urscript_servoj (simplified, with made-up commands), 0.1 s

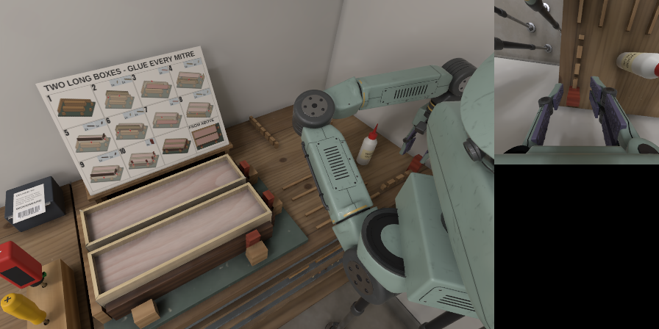R joints 50 111 74 105 64 98 147, 90 -423 115, 0 1 -100, 79 -61 -1, 46. Torso joints 597. Base. Camera 414 300 693, 19 -67 -71, -96 -27 -1
servoj([0.8744, 1.9411, 1.3002, 1.8404, 1.1235, 1.7181, 2.5679])
rq_move(157)
set_torso([0.597])
set_base([0.000, 0.000, 0.0000])

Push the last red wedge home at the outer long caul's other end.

servoj([0.9972, 1.9259, 1.3486, 1.7185, 1.1803, 1.7234, 2.6999])
set_base([0.000, 0.000, 0.0004])
